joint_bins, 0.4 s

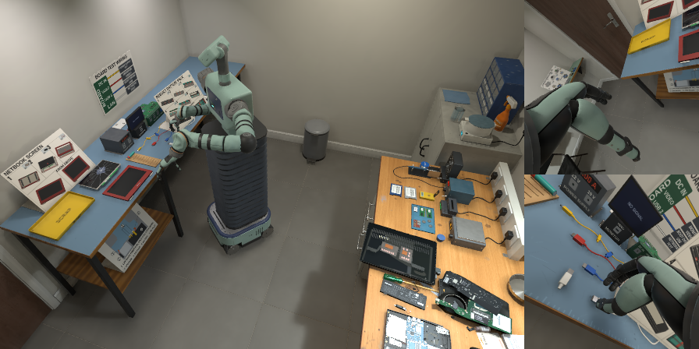R joints -17 21 -12 138 27 -130 114, 265 -323 86, 0 0 -100, 52 -86 0, 22, tips 13 22 105, 20 57 106, 6 57 105. L joints 64 90 -53 113 97 -76 66, 481 346 342, 0 0 -100, -100 0 0, 81, tips 13 10 103, 18 -89 104, 3 -89 105. Torso joints 376. Base. Camera 653 1542 1413, -35 -62 -70, -86 51 -2

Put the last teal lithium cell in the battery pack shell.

127 129 128 129 128 129 128 71 128 128 128 128 128 128 128 128 128 128 129 128 130 128 127 129 255 128 128 128 128 128 128 128 128 128 128 150 147 130
